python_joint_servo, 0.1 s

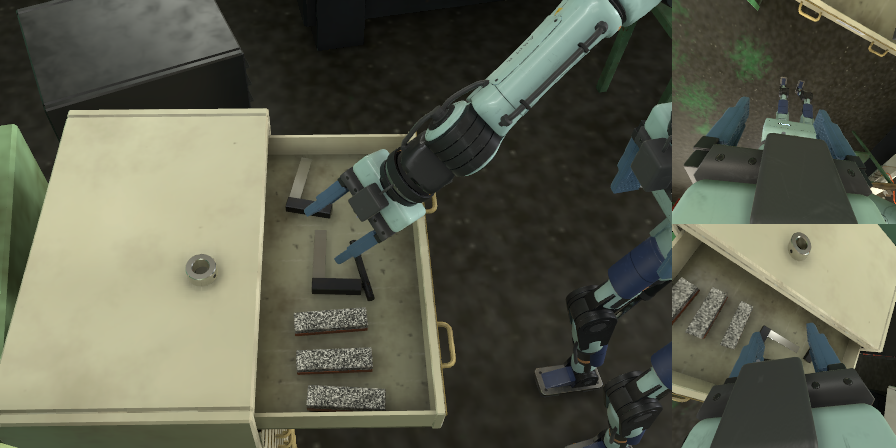R joints -31 50 -17 76 -53 30 24, 619 -39 127, 64 -10 -76, 38 -82 43, 62. L joints -19 6 5 94 -21 85 26, 335 141 314, 0 0 -100, 0 -100 0, 94. Torso joints 333. Camera 724 465 880, -12 -56 -82, -98 21 0
right.servo_j([-0.536, 0.864, -0.301, 1.332, -0.920, 0.521, 0.423])
right.gripper.move(0.062)
left.servo_j([-0.334, 0.097, 0.086, 1.636, -0.364, 1.484, 0.450])
left.gripper.move(0.094)
torso.move(0.333)

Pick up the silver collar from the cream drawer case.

right.servo_j([-0.522, 0.991, -0.342, 1.133, -0.900, 0.470, 0.560])
